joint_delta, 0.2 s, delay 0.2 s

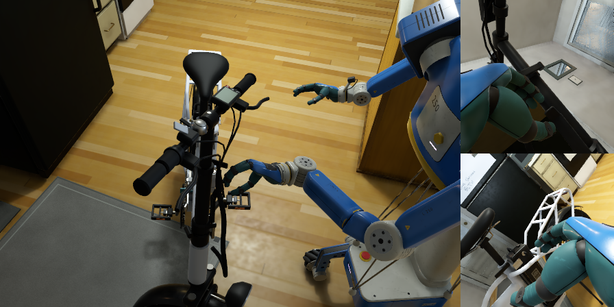R joints -39 46 -7 89 -126 -34 -87, 336 -516 788, 91 41 -5, 39 -90 -20, 80, tips 15 -1 125, 21 94 126, 4 94 125. L joints 35 9 -60 76 -72 -80 85, 652 11 933, 85 39 -36, -41 6 -91, 35, tips 15 -22 125, 21 -72 125, 4 -72 125. Torso joints 635. Base. Camera 696 763 1905, -4 -67 -74, -100 7 -1

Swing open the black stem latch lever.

R500500500500500500500501t500500500i500500499m500500500 L527504523466517532514501t500500500i500500500m500500500
